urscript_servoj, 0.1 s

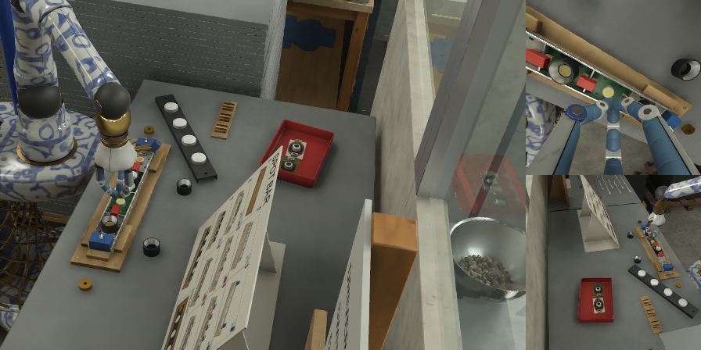R joints 67 8 24 111 -4 62 52, 330 -270 76, 0 0 -100, -7 -100 0, 0, tips 0 -8 147, 7 4 147, -6 4 148. Torso joints 408. Base. Camera 653 -1353 1110, 0 76 -65, 99 8 10
servoj([1.1625, 0.1365, 0.4112, 1.9331, -0.0617, 1.0812, 0.9119])
rq_move(255)
set_thumb([0.000, -0.008, 0.147])
set_index([0.007, 0.004, 0.147])
set_middle([-0.006, 0.004, 0.148])
set_torso([0.408])
set_base([0.000, 0.000, 0.0000])

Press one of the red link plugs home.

servoj([1.1737, 0.1780, 0.3904, 1.8927, -0.0787, 1.0783, 0.8851])
set_thumb([0.000, -0.003, 0.145])
set_index([0.001, 0.001, 0.144])
set_middle([0.000, 0.000, 0.144])
set_base([0.000, 0.000, 0.0001])
